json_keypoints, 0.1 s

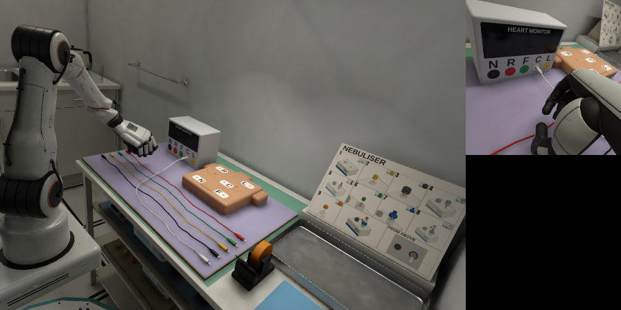R 558 275 867, 28 16 -95, 60 -80 5, 7, tips 24 46 155, 25 87 157, 9 62 105, -14 57 94, -30 55 84. Base. Camera -98 -721 1424, 74 54 -39, 64 -75 16
{"arm": {"points": [524.7, 256.3, 980.5, 550.3, 285.9, 866.3, 566.6, 264.2, 867.5], "thumb": [24.3, 46.1, 154.6], "index": [24.9, 87.4, 156.5], "middle": [9.0, 61.5, 104.9], "ring": [-13.9, 56.8, 93.7], "little": [-30.1, 55.3, 84.4]}, "base": [0.0, 0.0, 0.000]}

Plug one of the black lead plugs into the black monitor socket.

{"arm": {"points": [504.5, 275.8, 979.8, 525.1, 308.8, 865.5, 544.5, 290.0, 866.7], "thumb": [24.4, 45.6, 154.6], "index": [24.9, 87.5, 156.2], "middle": [8.9, 61.9, 104.7], "ring": [-14.0, 56.7, 93.7], "little": [-29.6, 55.3, 84.3]}, "base": [0.0, 0.2, 0.000]}
